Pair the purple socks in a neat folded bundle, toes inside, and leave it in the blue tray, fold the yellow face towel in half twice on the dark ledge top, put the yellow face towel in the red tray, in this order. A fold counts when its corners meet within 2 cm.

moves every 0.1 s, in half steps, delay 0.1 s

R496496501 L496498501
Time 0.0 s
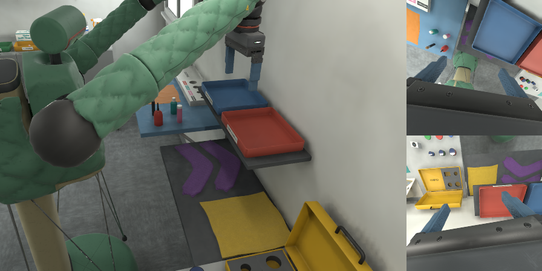C532 R526589455500600500457500590110e440582374 L507593592500600500543500410110e429582681

R496496501 B497499499
B489498496
B477497493
B465495490
B456493487
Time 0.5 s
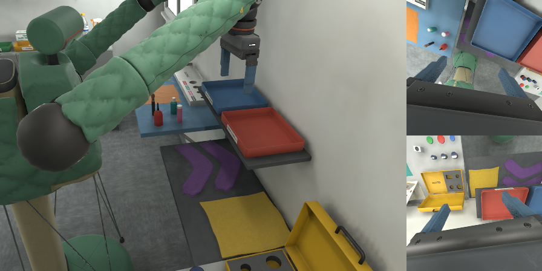C532 R520590449499600500459500591110e434582370 L504594587499600500541500409110e427581678

B448491484
B441491481
B436490480
B432490479
B434490480
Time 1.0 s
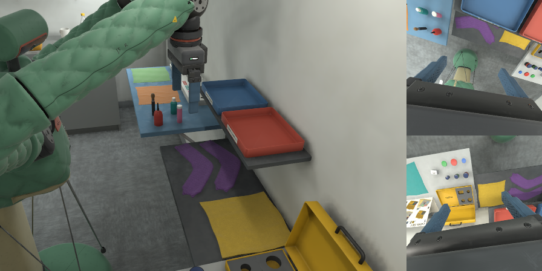C532 R488589421500600500465500593110e400582350 L480593560500600500535500406110e411581658

B435490479
B438490480
B446492483
B454493486
B464494489
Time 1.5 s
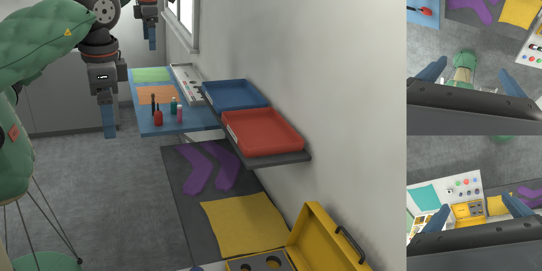C532 R455589397500600500471500596110e360581330 L456592535500600500529500404110e392582636

B475496492
B487498496
hold
hold
hold
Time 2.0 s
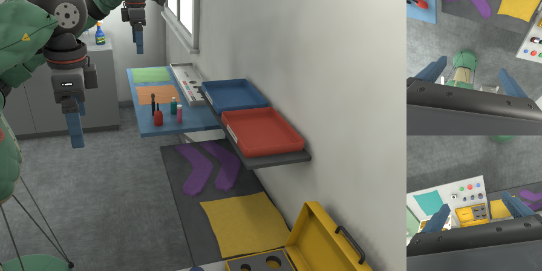C532 R443589389500600500473500596110e346581324 L448593527500600500527500404110e385582628

hold
hold
hold
hold
hold
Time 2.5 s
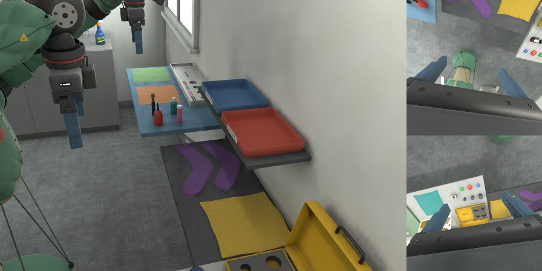C532 R442589388500600500473500596110e345582323 L447593527500600500527500404110e385581628

hold
hold
hold
L493496499
L493498496497498500500
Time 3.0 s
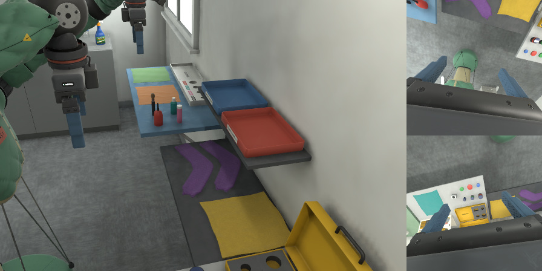C532 R443589389500600500473500596110e346582323 L447593527500600500527500404110e385582628

L493500493493494501500
L491504489489492503500e506504497
L488504483487490504500e503502497
L487502476483488506500e503502497
L486502472480484509500e503504500
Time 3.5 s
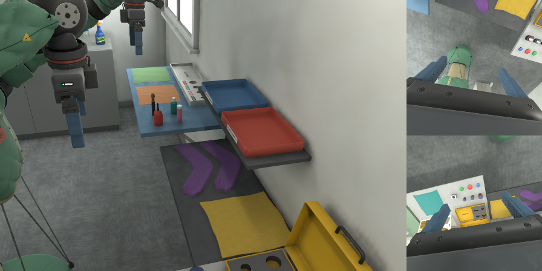C532 R443589389500600500473500596110e346582323 L446594523497600492533494406110e385582629

L483502466476480510500e503506503
L481500462475478512500e501506504
L478498459472474514500e500506506
L478494456469470520500e499506507
L477490452466468523500e499508507
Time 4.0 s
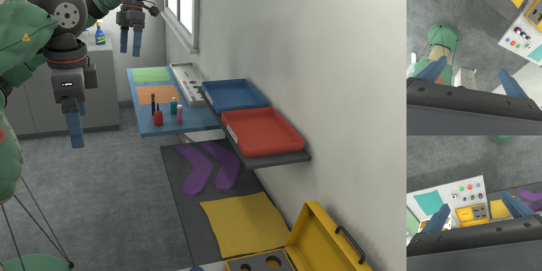C532 R443589389500600500473500596110e346582323 L442595514491596472551480416110e383581632

L475484451465464527500e499510510
L478478451464460534500e497510511
L481470451462458539500e497508511
L485464452462456544500e496510513
L488456455460452550500e495510514
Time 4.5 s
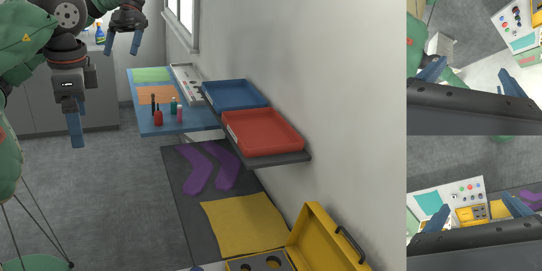C532 R443589389500600500473500596110e346582323 L437590500482575437584479450110e380582636

L497452460460450556500e493512516
L505444466458448563500e493512516
L515444476460450567500e493512516
L527440484458450574500e492512517
L537442494459448580500e492512517
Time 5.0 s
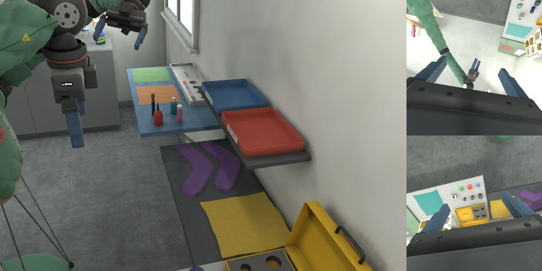C532 R443589389500600500473500596110e346582323 L438579491484542411598515490110e375583641

L548446505459448583500e490514519
L560452519456450585500e490512519
L568464530456452588500
L577476544456452591500
L583492556453452594500
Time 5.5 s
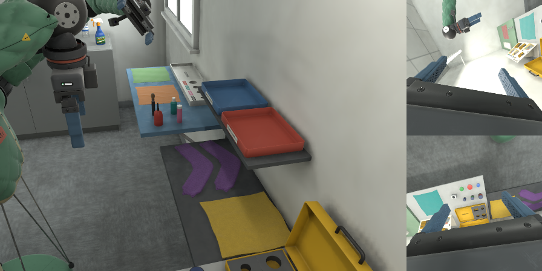C532 R443589389500600500473500596110e346582323 L455566494517501401549587509110e370584647

L584508565452450593500
L586528578449450595500
L577544584449452593500
L573564594449450593500
L559576594450450588500
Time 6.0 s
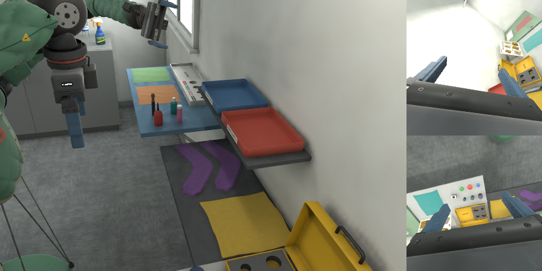C532 R443589389500600500473500596110e346582323 L477572512561494421470591470110e365587653

L548594600449446590500e485504513
L531604600450446585500e485500510
L514610597454444581500e485500510
L498618596457444578500e487504510
L483620592463444573500e489504509
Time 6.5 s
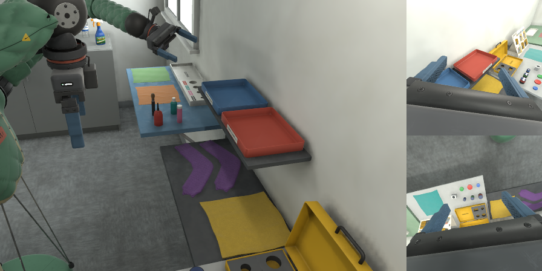C532 R443589389500600500473500596110e346582323 L487596536585522452447534423110e359589658

L470620591468446570500e490508510
L459618588472446565500e493510510
L447614580478448562500
L437604570484452557500
L431594564486454554500
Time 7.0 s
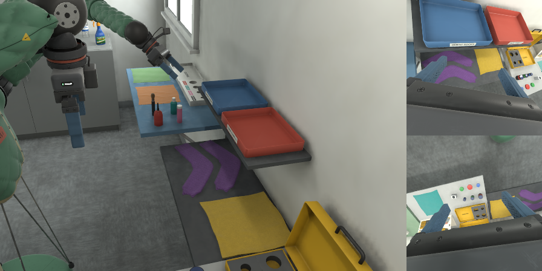C532 R443589389500600500473500596110e346582323 L478631560572567482492483402110e353591663

L426586559489456554500
L423574550492460548500
L423564545495462545500
L423554539496464541500
L430542532499470535500
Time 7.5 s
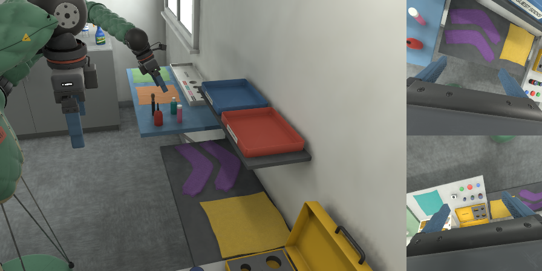C532 R443589389500600500473500596110e346582323 L459651574540592497537481409110e350594667

L434536530500474534500
L442528525502478530500
L448522519500482525500
L456516516500484520500
L463510515502488516500
